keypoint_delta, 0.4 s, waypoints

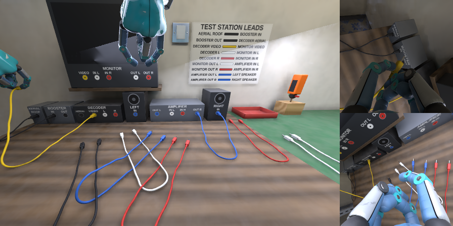R -70 -23 308, -26 76 60, 30 65 -69, 0, tips 0 17 97, 15 0 123, 0 -16 71, -15 0 123. L -519 47 393, -34 76 55, -40 -64 65, 0, tips 0 -17 97, 10 0 122, 0 16 71, -10 0 122. Base. Head 0 20. Camera 1060, 0 34 94, 100 0 0

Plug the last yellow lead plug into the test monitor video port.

R500500500t500507488i500500500m500499508r500500500 L539460511546500520538500516t500493488i482500490m500501508r518500490 B500500500 E497500
